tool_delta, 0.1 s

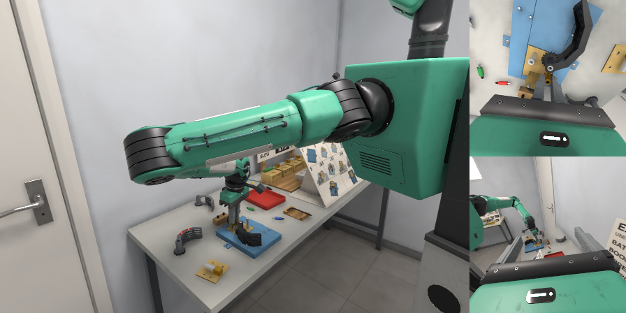R 370 111 1191, -87 7 -48, -48 -5 87, 110. L -25 477 794, -8 99 6, -59 0 -80, 13. Base. Camera 546, -1 30 95, 100 5 0

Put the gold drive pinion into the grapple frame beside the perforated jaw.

R500500500 L501500507500500500495 B500500500
